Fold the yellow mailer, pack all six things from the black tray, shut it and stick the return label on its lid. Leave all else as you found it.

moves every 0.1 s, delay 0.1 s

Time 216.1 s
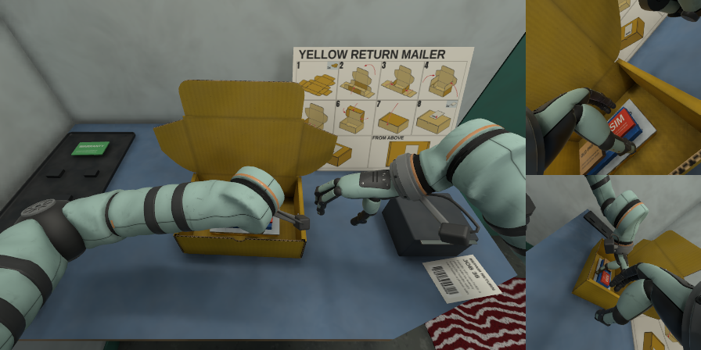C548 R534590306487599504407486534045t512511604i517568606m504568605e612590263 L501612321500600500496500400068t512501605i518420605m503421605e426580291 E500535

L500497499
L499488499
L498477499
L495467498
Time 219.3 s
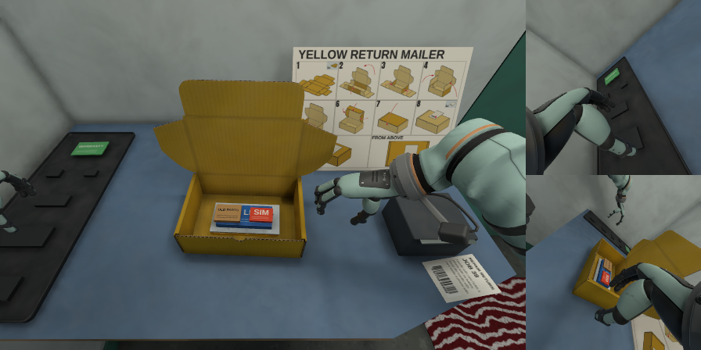C548 R534590306487599505407486534045t512511604i517568606m504568605e612590264 L390594311501600500530500405070t512502605i518420605m503420605e366552221 E500535

B509502455
B511503447
B511503448
B509502458
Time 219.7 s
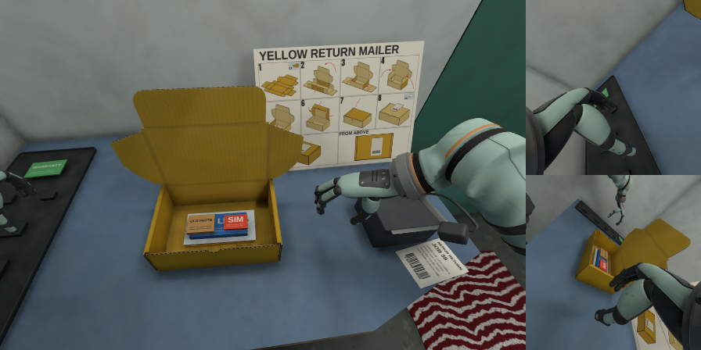C548 R534590306487599504407486534045t512511604i517568606m504568605e612590263 L390594311500600499530499405070t512502605i518420605m503420605e366552220 E500535

B506501474
hold
hold
hold
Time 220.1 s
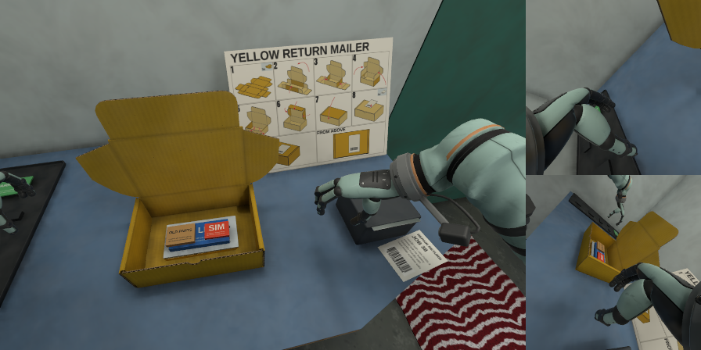C548 R534590306487599504407486534045t512511604i517568606m504568605e612590263 L390594310500600500530500405070t512502605i518420605m503420605e366552220 E500535

hold
hold
hold
hold
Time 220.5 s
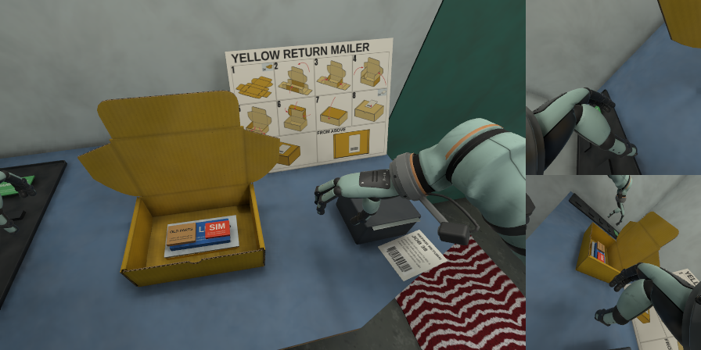C548 R534590306487599504407486534045t512511604i517568606m504568605e612590263 L390594311500600500530500405070t512502605i518420605m503420605e366552220 E500535

hold
L483502512500501500500
L466507525
L460509529500501500500
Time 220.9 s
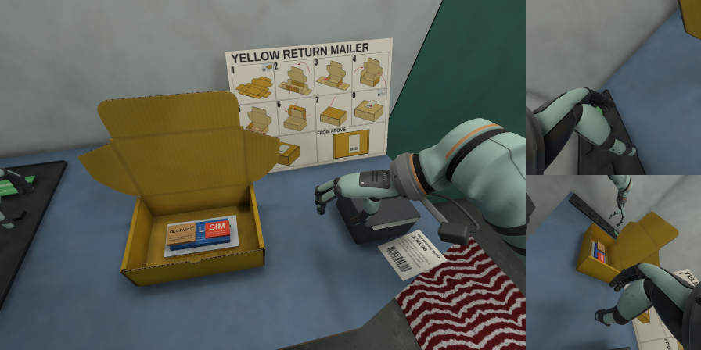C548 R534590306487599504407486534045t512511604i517568606m504568605e612590264 L383596316501600499529499404070t512502605i518420605m503420605e366552223 E500535

L459509529501502501500e502512520
L459508530e503521523
L460508530501501500500e506526528
L460508529501501501500
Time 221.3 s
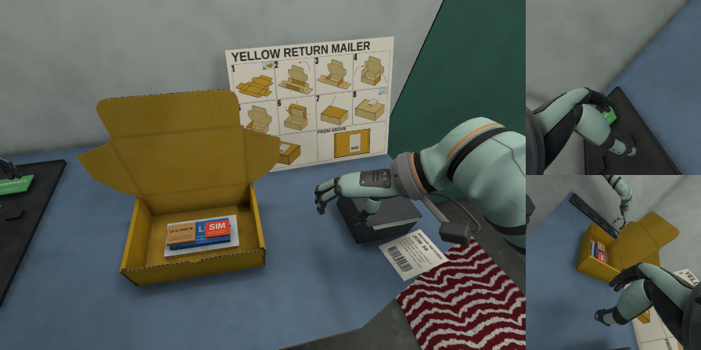C548 R534590306487599504407486534045t512511604i517568606m504568605e612589263 L364600329501600499527499404070t512502605i518420605m503420605e368559233 E500535

L460508529501502501500
L461509530
L464508528501501502500
L479505517
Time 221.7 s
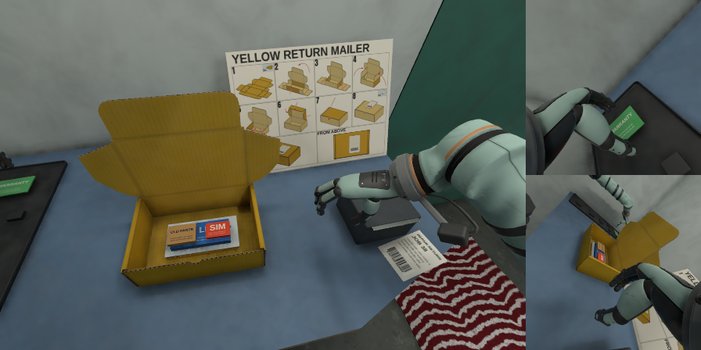C548 R534590306487599504407486534045t512511604i517568606m504568605e612590263 L347605343501600499524499403070t512502605i518420605m503420605e374567251 E500535

hold
L500497499501500501500
hold
hold
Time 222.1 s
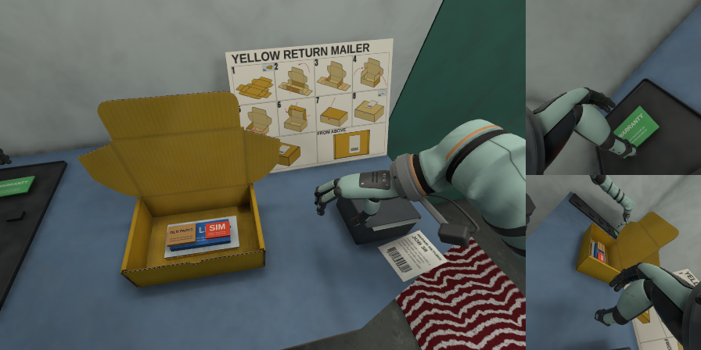C548 R534590306487599505407486534045t512511604i517568606m504568605e612590264 L345606344500600500524500403070t512502605i518420605m503420605e375568253 E500535

hold
hold
L502498499
hold
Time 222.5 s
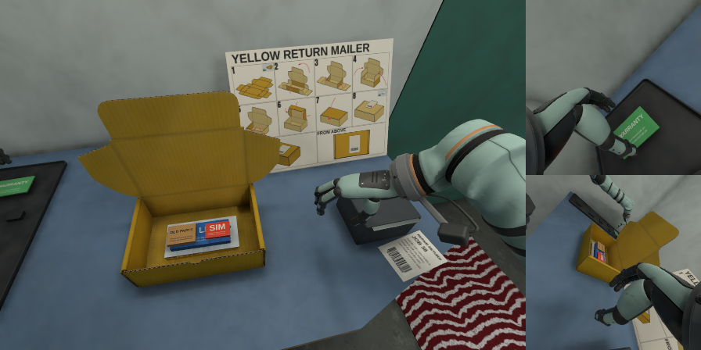C548 R534590306487599504407486534045t512511604i517568606m504568605e612590263 L345606344500600500524500403070t512502605i518420605m503420605e375568253 E500535

hold
hold
L501506499
L501514499
L501516499
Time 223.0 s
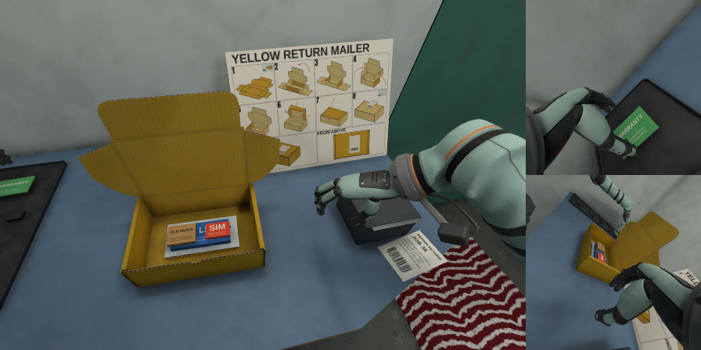C548 R534590306487599504407486534045t512511604i517568606m504568605e612590263 L345608344500600500524500403070t512502605i518420605m503420605e376569253 E500535

L500515498
L500516498
L501515499
L501507499
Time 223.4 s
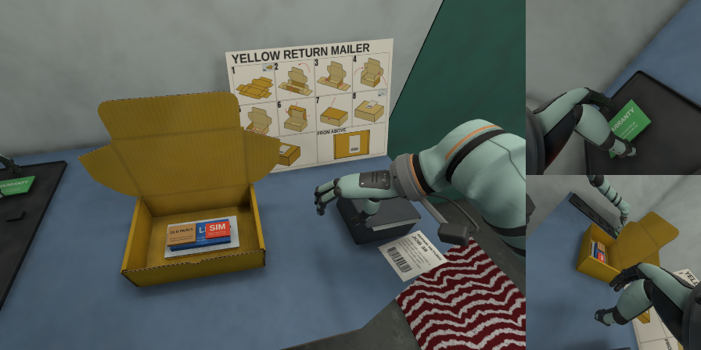C548 R534590306487599504407486534045t512511604i517568606m504568605e612590263 L345616344500600500524500403070t512502605i518420605m503420605e377573254 E500535

hold
hold
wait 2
L501499499t500495500i500505500m500506500
Lt500489500i500511500m500511500
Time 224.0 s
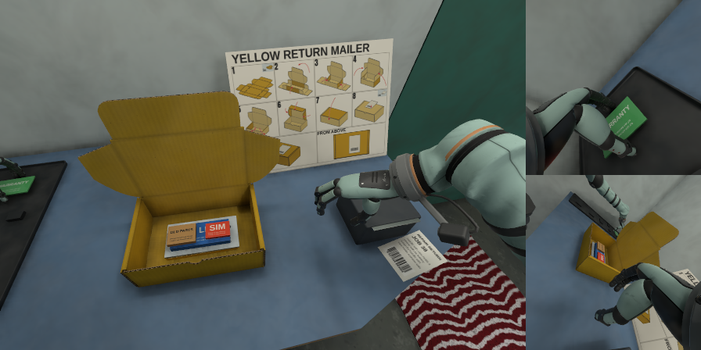C548 R534590306487599504407486534045t512511604i517568606m504568605e612590263 L345618344500600500524500403070t512502605i518420605m503420605e377573254 E500535

Lt500489500i500511500m500512500
Lt500489500i500510500m500505500
Lt500501500i500504500m500502500
Lt500498500i500501500
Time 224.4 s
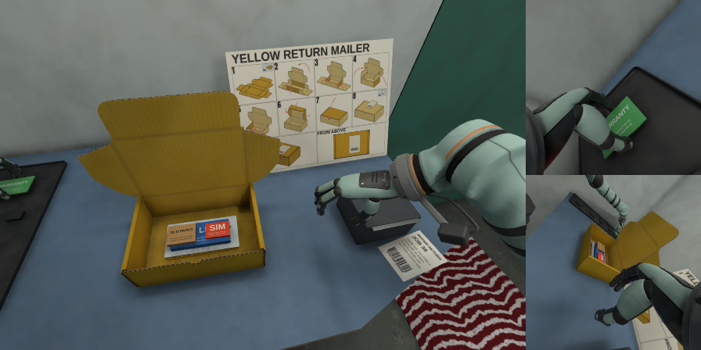C548 R534590306487599504407486534045t512511604i517568606m504568605e612590263 L345618344500600500524500403051t512493605i518430606m503430605e377573254 E500535

Lt501493500i500503500m500503500
Lt501488499i500505499m500503499
hold
Lt500488499i500507499m500505499
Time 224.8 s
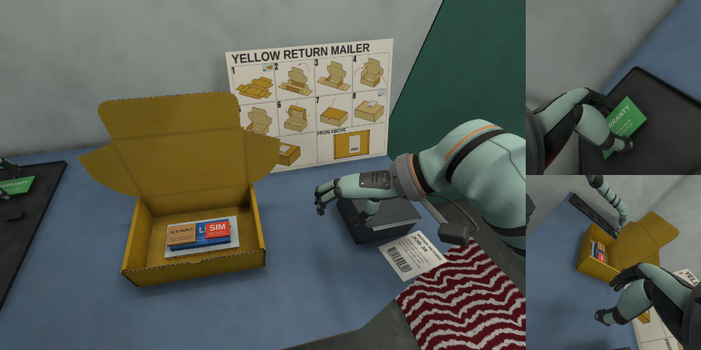C548 R534590306487599504407486534045t512511604i517568606m504568605e612590263 L345618344500600500524500403050t513493605i518430605m503430605e377573254 E500535

Li500508500
hold
Lt500490499i500508500m501506500
Lt500494499i500506499m500506500
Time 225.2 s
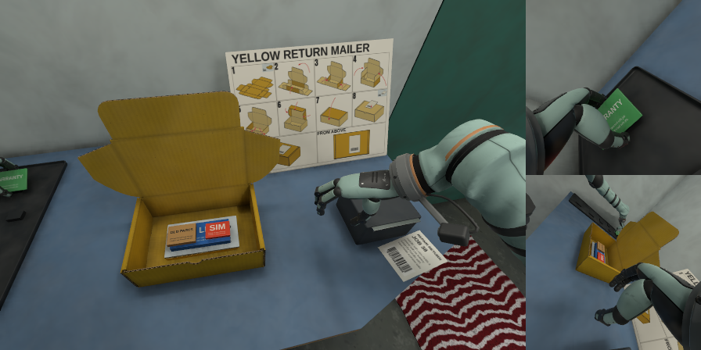C548 R534590306487599504407486534045t512511604i517568606m504568605e612590263 L345618344500600500524500403035t513483604i518437605m503435604e377573254 E500535

L501495499t500497500i500504500
L502490498t500498500
L502481498t501500500i500502500m500501500
L501469498t501500500i500499500
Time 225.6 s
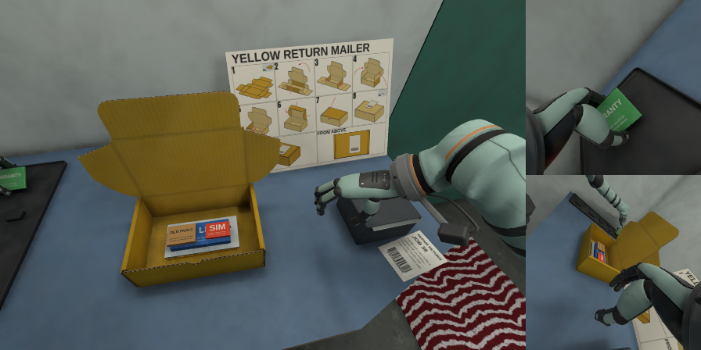C548 R534590306487599504407486534045t512511604i517568606m504568605e612590263 L345616344500600500524500403031t512483604i518440605m503440605e376572253 E500535

L506466494500502500500t501500500
L515470486500506500500
L524478478500511500500t500499500i500501500m500501500
L531487471500514499500
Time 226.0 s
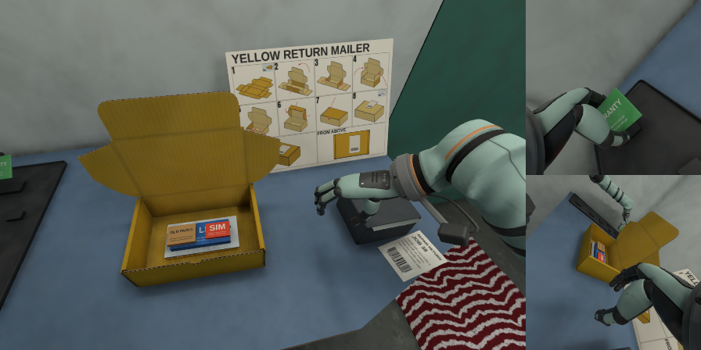C548 R534590306487599504407486534045t512511604i517568606m504568605e612590263 L349603340499600500518500402033t513484604i518438605m503439605e372566245 E500535

L536492468500515499500
L537493467500516499500
L536493467499516499500
L536493467499516499500e496497474
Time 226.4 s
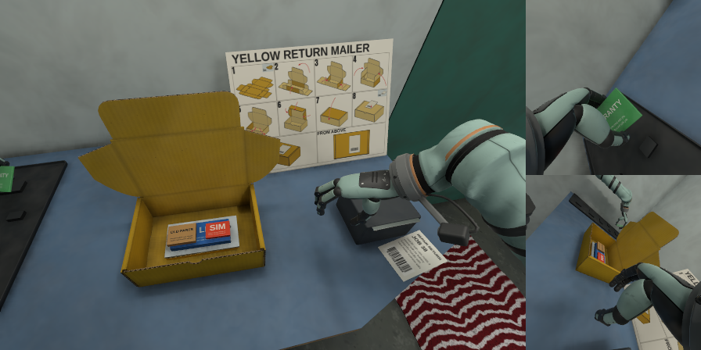C548 R534590306487599504407486534045t512511604i517568606m504568605e612590264 L365599327499600501495501400032t513484604i518439605m503440605e367561229 E500535

L537493467499516499500
L536493467499516499500
L536493468499516499500t500499500
L535493469499516499500
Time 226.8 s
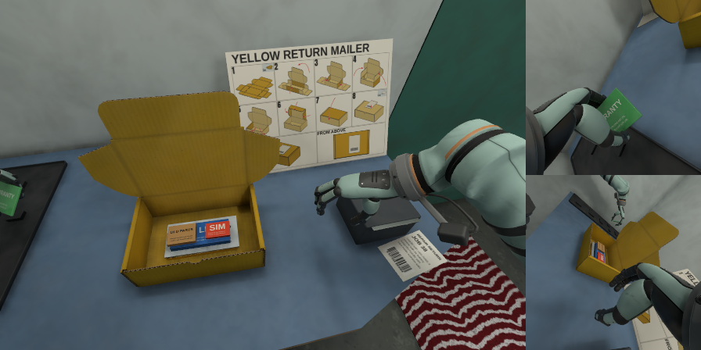C548 R534590306487599504407486534045t512511604i517568606m504568605e612590264 L380597313499600501472501404032t513484604i518439605m503440605e367562218 E500535

L534494471499516499500
L531494475499515499500
L530495481499515499500
L530497486499516499500
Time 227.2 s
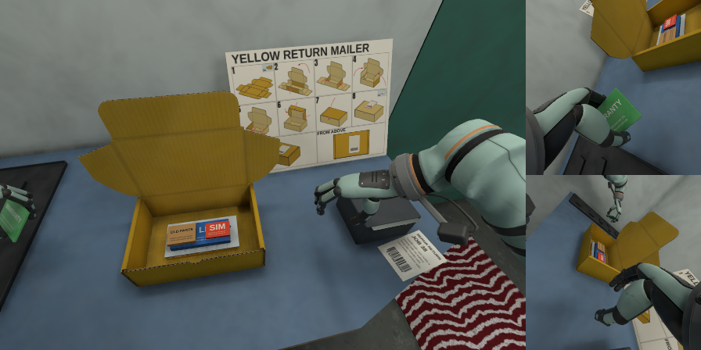C548 R534590306487599504407486534045t512511604i517568606m504568605e612590264 L395595302499600501450500413032t513484604i518439605m503440605e367564213 E500535

L530497490500516499500
L530498494500517499500m500499500e500500514
L530498498499518499500e499498519
L530499501500519499500
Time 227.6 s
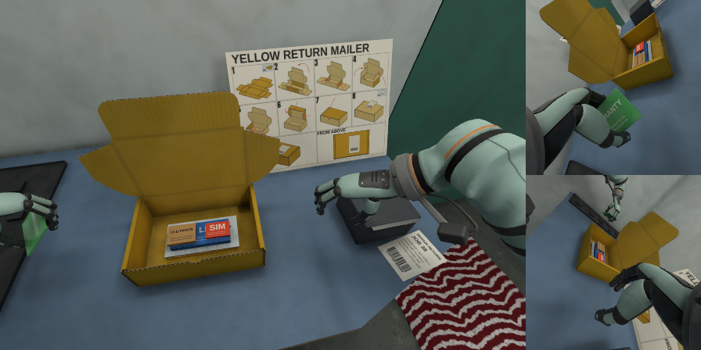C548 R534590306487599504407486534045t512511604i517568606m504568605e612590264 L408594299500600500430500428032t513484604i518439605m503440605e367563218 E500535

L530499504500518499500
L532499505500517500500
L533499505500515500500
L533499505500512499500
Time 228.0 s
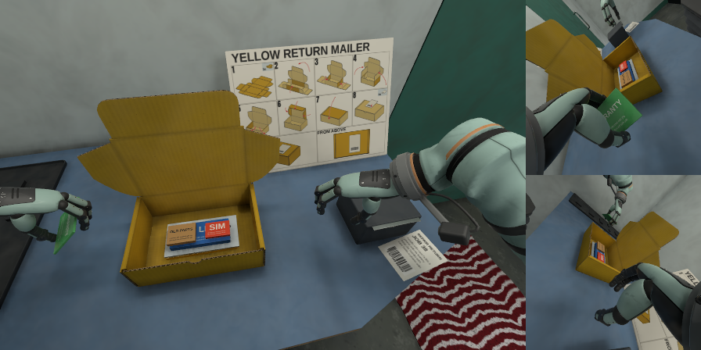C548 R534590306487599504407486534045t512511604i517568606m504568605e612589264 L421594301499600500414499450033t513484604i518439605m503440605e367559229 E500535

L535499506501508499500
L538499506
L542499507e511517534
L545499508
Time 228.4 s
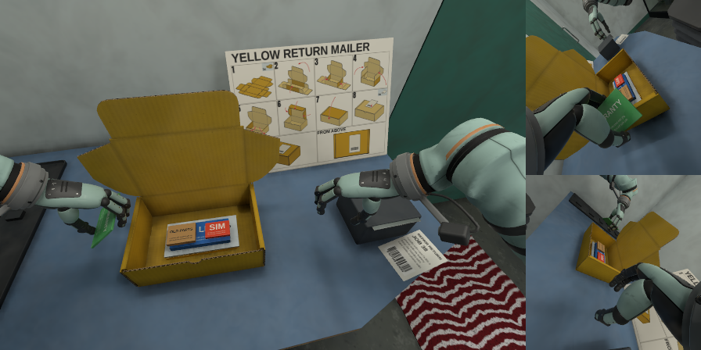C548 R534590306487599504407486534045t512511604i517568606m504568605e612589264 L437595304499600500409499458033t513484604i518439605m503440605e370562243 E500535

L547499508
L548499508
L548499507
L548499507
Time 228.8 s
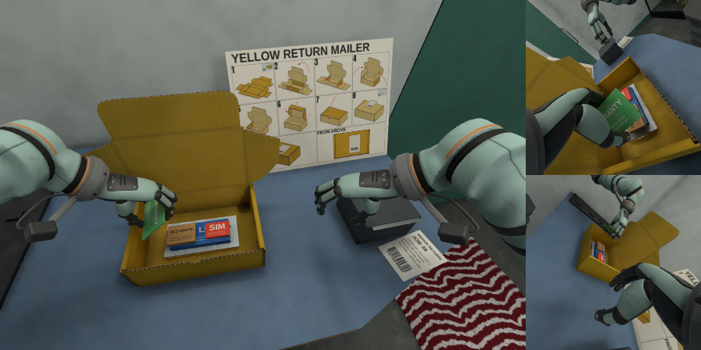C548 R534590306487599504407486534045t512511604i517568606m504568605e612590263 L457595308499600499409499458033t513484604i518439605m503440605e380568261 E500535

L545503507
L538512505501501499500e529521525
L528520503e523525514
L517526501e515524503
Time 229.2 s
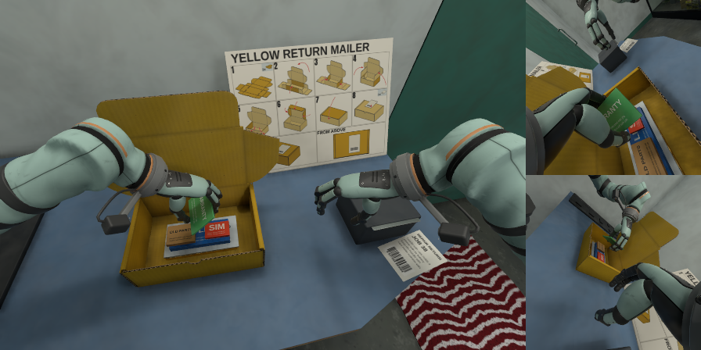C548 R534590306487599504407486534045t512511604i517568606m504568605e612590263 L475600311500600500409500459033t513484604i518439605m503440605e391576272 E500535

L508525500e508521497
L503519499e504516495
L500511499e502510496
L500504499
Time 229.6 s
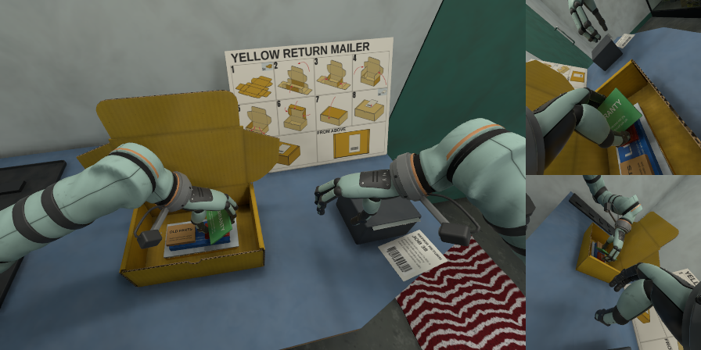C548 R534590306487599504407486534045t512511604i517568606m504568605e612589263 L478609311500600500409500459033t513484604i518439605m503440605e393582271 E500535

hold
hold
hold
L500498500t500499500
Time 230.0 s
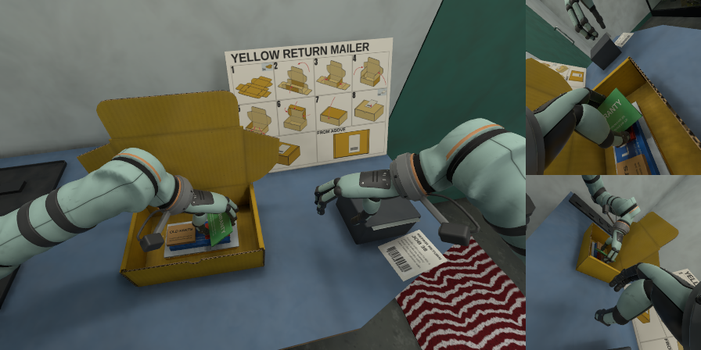C548 R534590306487599504407486534045t512511604i517568606m504568605e612590263 L478610311500600500409500459033t513485604i518439605m503440605e393583271 E500535

L501497500t499500500
L502497500t500501500i500499500m500499500
L503497500t500502500i500498500m500498500
L503498500t500503500i500497500m500497500
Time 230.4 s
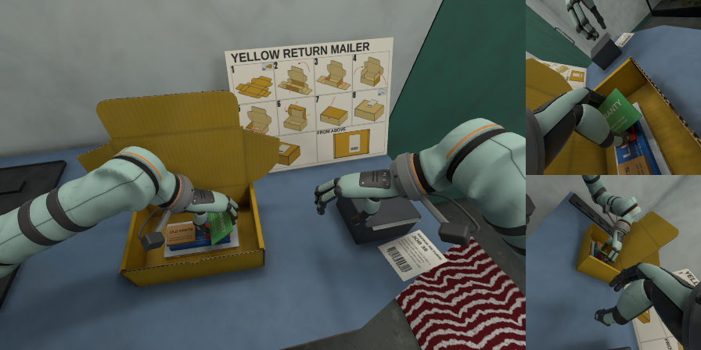C548 R534590306487599504407486534045t512511604i517568606m504568605e612589263 L479610312500600500409500459034t512485604i518439605m503439605e394582271 E500535

L503499500t500504500i500495500m500495500
L503499500t500509500i500490500m500490500
L502498500t500512500i500487500m500486500
L502498500i500489500
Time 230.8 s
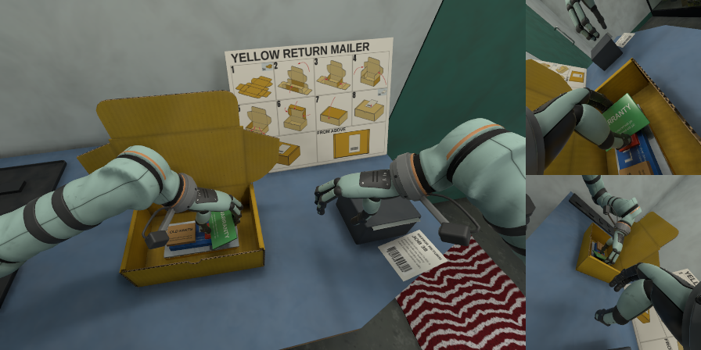C548 R534590306487599504407486534045t512511604i517568606m504568605e612589263 L480610312500600500409500459048t512491605i518431605m503431605e395583272 E500535

L503498500
L503498500
L502498500
L501499500
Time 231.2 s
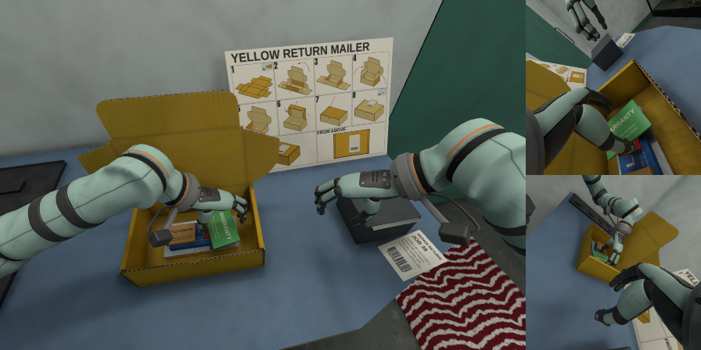C548 R534590306487599504407486534045t512511604i517568606m504568605e612589263 L481609313500600500409500459064t512499604i518423605m503423605e396583273 E500535

hold
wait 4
L499499499
hold
L499498499
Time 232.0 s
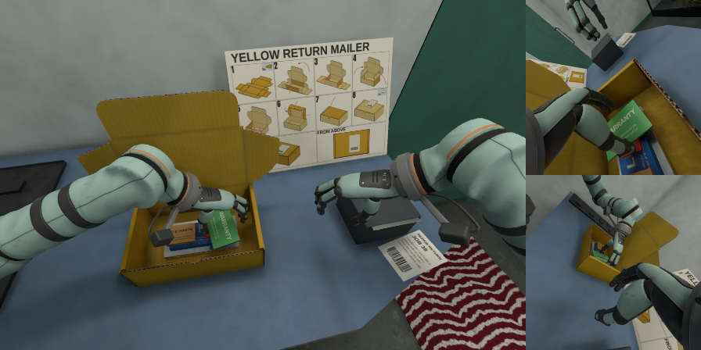C548 R534590306487599504407486534045t512511604i517568606m504568605e612590263 L481610313500600500409500459064t512499604i518423605m503423605e396583273 E500535

hold
hold
L498489498
L496478496
L494468493
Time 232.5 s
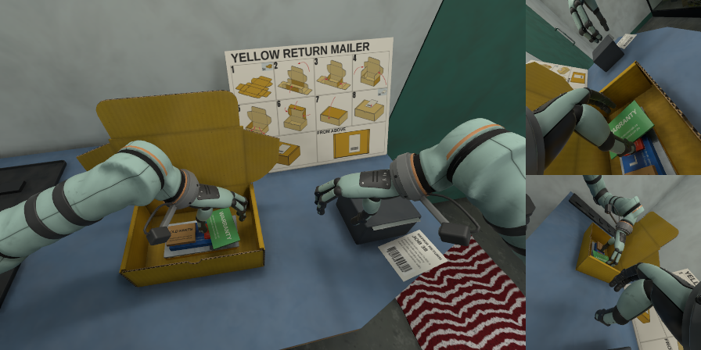C548 R534590306487599504407486534045t512511604i517568606m504568605e612589263 L480605312500600500409500459064t512499604i518422605m503423605e395580274 E500535

L494463491
L496475493
hold
hold
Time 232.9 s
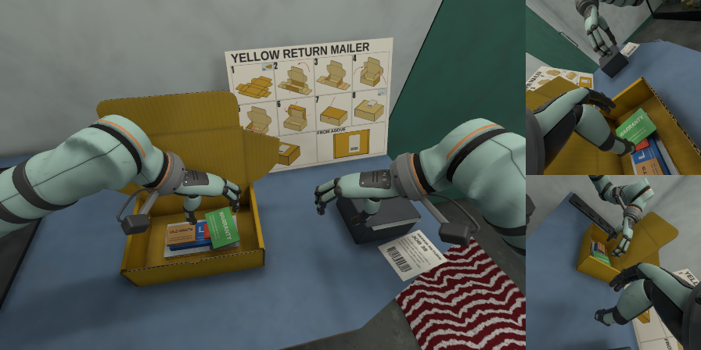C548 R534590306487599504407486534045t512511604i517568606m504568605e612590263 L479595310500600500409500459064t512499604i518422605m503423605e392572275 E500535

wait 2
L500498499t500501500i500498500m500499500
Lt500504500i500494500m500496501
Lt500508500i500491500m500492501
Lt501509499i500491499m500490500
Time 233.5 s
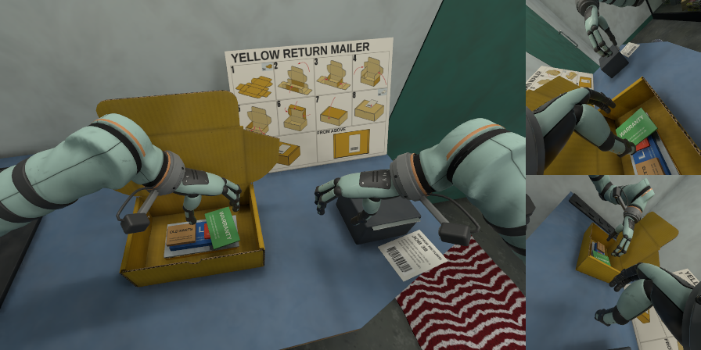C548 R534590306487599504407486534045t512511604i517568606m504568605e612589263 L479595310500600500409500459070t512502604i518418605m503420605e392572275 E500535

Lt501507499m500492500
hold
hold
hold
